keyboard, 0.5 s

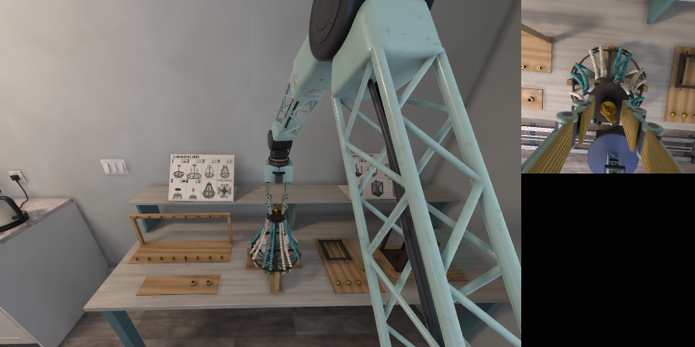R 78 512 697, 0 100 0, 100 0 -3, 46. Base. Camera 907, 0 42 91, 100 0 0

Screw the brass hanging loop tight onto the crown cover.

> x24
